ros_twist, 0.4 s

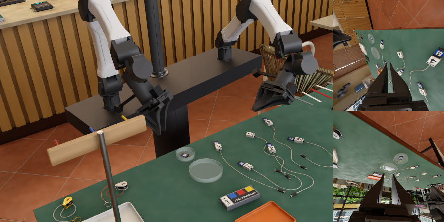R 393 -330 114, 59 19 -79, -31 95 0, 23. L 489 -7 90, 2 -78 -63, 12 62 -77, 8. Camera 1195 -879 717, -71 51 -49, 63 78 -9

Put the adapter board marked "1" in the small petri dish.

finished: true
